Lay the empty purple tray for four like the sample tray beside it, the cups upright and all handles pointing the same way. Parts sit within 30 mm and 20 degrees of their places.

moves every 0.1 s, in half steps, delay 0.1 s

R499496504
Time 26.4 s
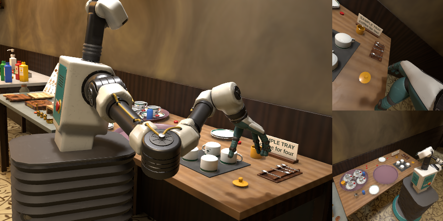C513 R572595531500600500590500543096t515488623i521606624m504606625r487607622l472604602e502573460

R499490504e499500502
R499478502e500506508
R498464501501500498500e502516521
R497452503e502518534
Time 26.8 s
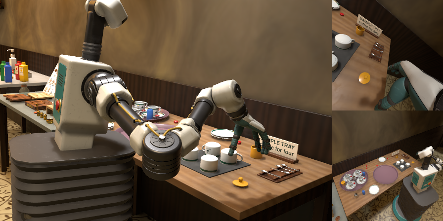C513 R572592531500600500590500543096t515488623i521606624m504606625r487607622l472604602e503574461

R497444503e504508537
R498440501e508498536
R499448502e505490531
R499456504e501486525
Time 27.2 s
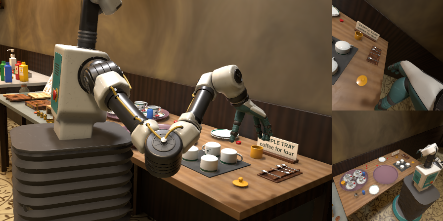C513 R572579531500600501590499543096t515488623i521606624m504606625r487607622l472604602e504576471

R499454502e499480523
R498454501e498474520
R497456503e497472518
R497456503e497470516
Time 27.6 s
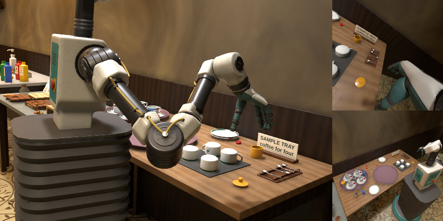C513 R572570531500600501590499543096t515488623i521606624m504606625r487607622l472604602e504571476

R499456502e498468514
R499458502e497468511
R499462502e495468509
R497472503e492470506
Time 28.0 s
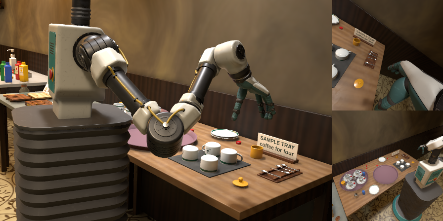C513 R572563531500600501590500543096t515488623i521606624m504606625r487607622l472604602e504567479

R498486501499500502500e491482502
hold
R499500502
hold
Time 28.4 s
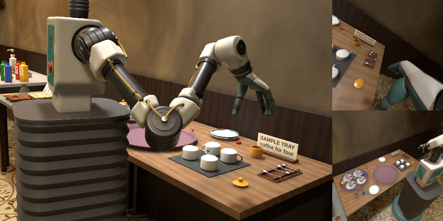C513 R572561531499600500590501543096t515488623i521606624m504606625r487607622l472604602e503564481

hold
hold
R497494503
Ri501500500m501500500r500484501l500495502
Ri502500500r500456492l502471507
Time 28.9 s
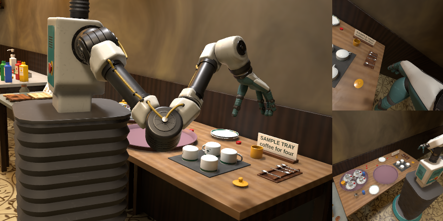C513 R572561531499600500590500543096t515488623i521606624m504606625r487606622l472604602e503564481

Ri502500500m502500500r502438465l506442491
Rr503453448l507442463
Rr502479458l505468455
Rr501497481l501493468
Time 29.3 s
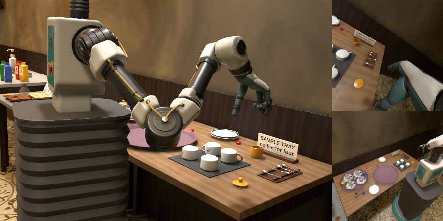C513 R572561531499600500590500543096t515488623i523606624m506606625r490540579l479539582e503564481

Rl500500490
R501498504501500498500t500503501i500496501m500496500r500501496l500501495
R528512513503498490500t500512501i500485501m500488500
R559530524508496481500m500488500
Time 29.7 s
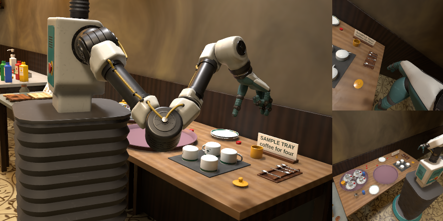C513 R573561531501600501590499543096t515489624i523603625m506604625r490540568l478539561e503564481

R581540531511496476500t500512500i501489500m500488500
R584544532514496473500t500511500i501489500m500488500
R586544532514494473500t500513500i500488500m500488500
R583544529513494472500t500513500i500489500m500488500
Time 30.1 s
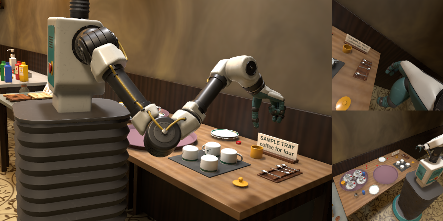C513 R590570538517598510587481545065t515506624i524585626m506587625r490540566l478539560e502573492

R585542530513496472500t500511500i500488500m500488500
R585542530513496472500t500510500i500488500m500488500
R584544532515496471500t500509500i500488500m500488500
R581544529514496473500t500510500i500494500m500490500
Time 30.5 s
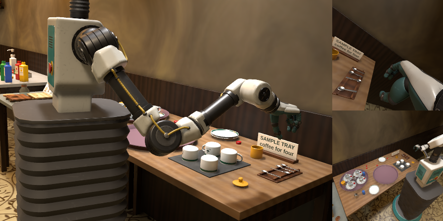C513 R609580544534592520580461546036t515520624i524569626m506572625r490540566l478539560e503577503

R555528519510498480500t500509500i500496500m500495500
R522506509t500501499i500496499m500498499
R501496502501500496500t501509497i499493498m500494498r500500498l501500498
Rt500502500i500499500m500499500r500500499l501500500
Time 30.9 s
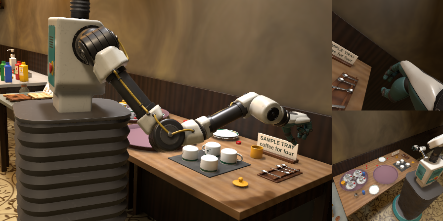C513 R619585548543587526575450544021t515528624i524562625m506564625r490540566l478539560e506577510

Rt501509498i499497499m500497499r500500498l500500499
Rt501513497i499495499m500495498r500500497l500500497
Rt499498501i500503501m500501501r500500501l500500501
R498494501
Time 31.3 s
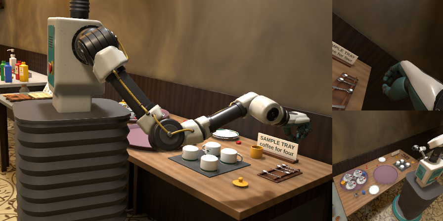C513 R619585548543586526574450544004t516539622i523558624m506559624r490540564l479539557e505577510

R495490503r500500502l500500502
hold
hold
R498496501
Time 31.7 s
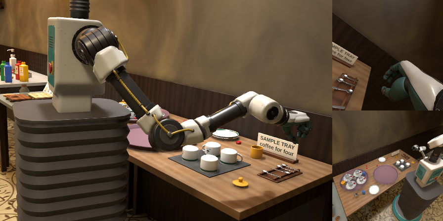C513 R619585548543586526574450544018t515531624i523563626m506563625r490540566l478539559e505577510

hold
B500500501
B499504510
B498510526
B496516543
B495520555
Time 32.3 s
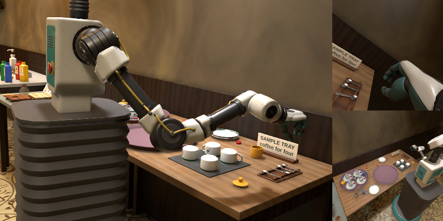C513 R618585560542586528572450548018t515531624i523563626m506563625r490540566l478539559e506577514

B494523562
B495523562
B495519553
B496515542
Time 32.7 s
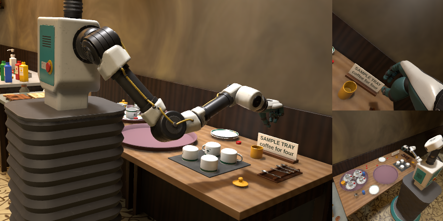C513 R607584607535587535561450562018t515531624i523563626m506563625r490540566l478539559e507577541

B498509525
B500504512
B500505514
B501511530
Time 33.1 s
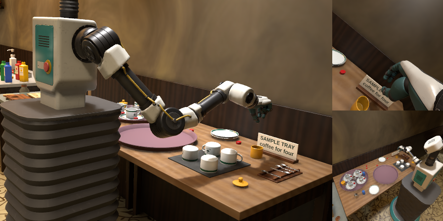C513 R603585618533587538558450565018t515531624i523563626m506563625r490540566l478539559e507577547

B501517547
B501522558
B501524562
B502523559
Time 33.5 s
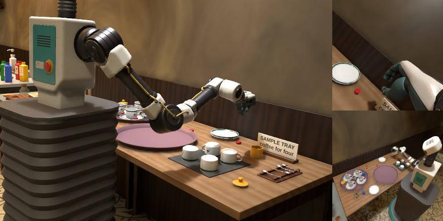C513 R587585657526587543545450574018t515531624i523563626m506563625r490540566l478539559e504577570

B501519551
B501514538
B500507521
hold
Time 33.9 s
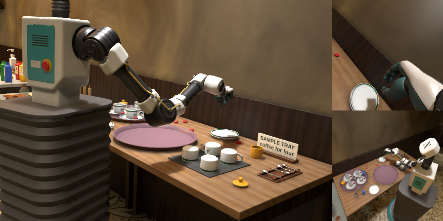C513 R572585681521587545537450578018t515531624i523563626m506563625r490540566l478539559e500577585

hold
hold
hold
hold
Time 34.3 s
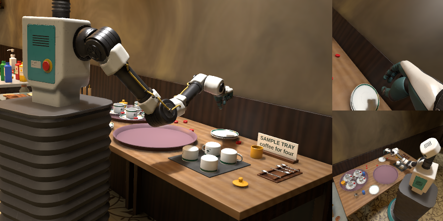C513 R573585679521586546537450578018t515531624i523563626m506563625r490540566l478539559e500577584

hold
hold
hold
R499502498
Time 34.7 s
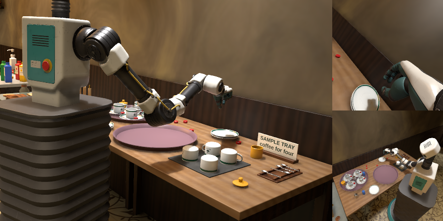C513 R573585680521586545537450578018t515531624i523563626m506563625r490540566l478539559e500577585

R504538493
R508576486
R509594484
R508592488
